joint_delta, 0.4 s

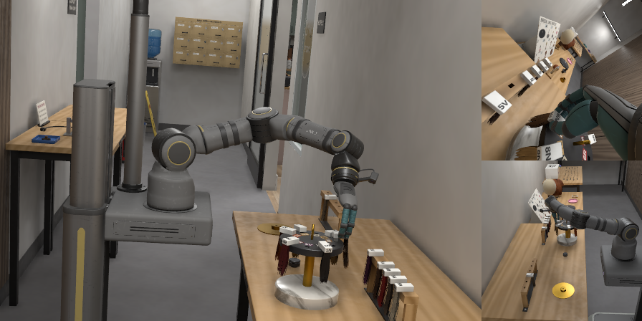R joints -18 72 -84 81 42 58 42, 468 -332 163, -8 -5 -100, -11 -99 6, 13, tips 13 26 104, 18 51 105, 3 53 105. Torso joints 568. Base. Camera 89 -1733 594, 9 98 -19, 99 -7 8

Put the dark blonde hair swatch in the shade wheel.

R499505506504503492504487t501513496i499491498m500496498 B500500500
